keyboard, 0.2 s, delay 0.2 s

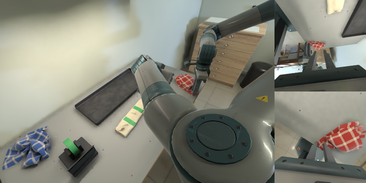R 329 570 610, 0 100 0, 21 0 98, 27. L 132 410 544, 47 64 61, -79 0 61, 30. Base. Camera 1378, -3 67 74, 100 5 0

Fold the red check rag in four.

R> f3 w2 z5
